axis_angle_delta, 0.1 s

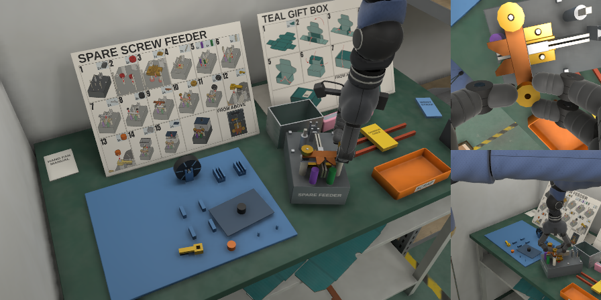R 542 -418 148, 4 -3 -100, 50 -87 4, 13, tips 0 -20 158, 15 15 160, -15 17 160. Base. Camera 268 198 734, 52 -51 -69, -69 -72 0

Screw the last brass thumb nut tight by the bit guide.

position: 0.0 0.0 -0.3; gripper: 0.0; thumb: 0.0 0.3 -0.1; index: 0.0 -0.2 -0.1; middle: 0.0 -0.4 -0.2
base: 0.0 0.0 0.0
